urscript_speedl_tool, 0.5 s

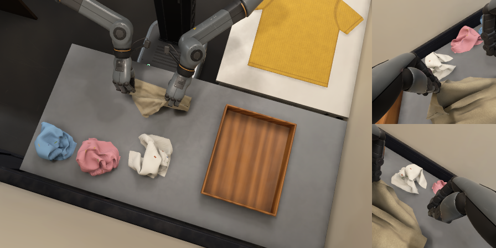R -213 1032 357, 12 96 -25, -26 -21 -94, 0, tips 16 42 123, 24 53 125, 6 51 124, -13 52 121. L -67 1034 314, -23 96 -15, 29 21 93, 0, tips 15 -41 125, 24 -48 124, 6 -52 126, -13 -47 121. Base. Camera 1165, 0 98 20, 100 0 0

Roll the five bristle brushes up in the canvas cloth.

speedl(in_tool([-0.001, 0.019, 0.028, 0.14, 0.03, -0.17]), a=5) # right
rq_move(109) # right
set_thumb([0.000, -0.068, 0.001]) # right
set_index([0.005, 0.062, 0.000]) # right
set_middle([0.000, 0.063, 0.001]) # right
set_ring([-0.006, 0.062, 0.000]) # right
speedl(in_tool([-0.007, -0.040, 0.030, -0.20, 0.01, 0.08]), a=5) # left
rq_move(255) # left
set_thumb([0.000, 0.000, 0.000]) # left
set_index([0.000, 0.000, 0.000]) # left
set_middle([0.000, 0.000, 0.000]) # left
set_ring([0.000, 0.000, 0.000]) # left
set_base([0.000, 0.000, 0.000])
